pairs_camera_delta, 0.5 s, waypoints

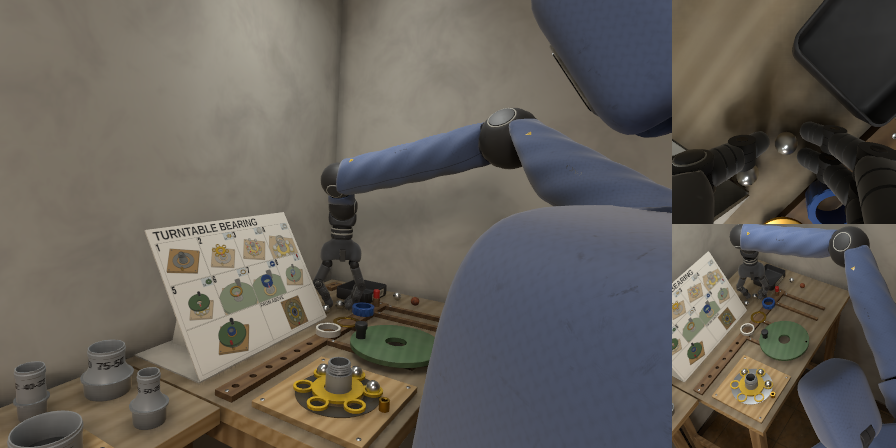R 8 213 1244, -4 99 14, 100 3 9, 31, tips 0 -27 177, 15 26 178, -15 26 178. Base. Camera 417, 4 -99 -15

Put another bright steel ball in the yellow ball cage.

position x=+0 y=+0 z=+0 rotation rx=+0.0 ry=+0.1 rz=+0.0 grip=-18 thumb thumb_x=+0 thumb_y=+10 thumb_z=+0 index index_x=+0 index_y=-10 index_z=+0 middle middle_x=+0 middle_y=-9 middle_z=+0 | base forward=+0 left=+0 turn_left=+0.0
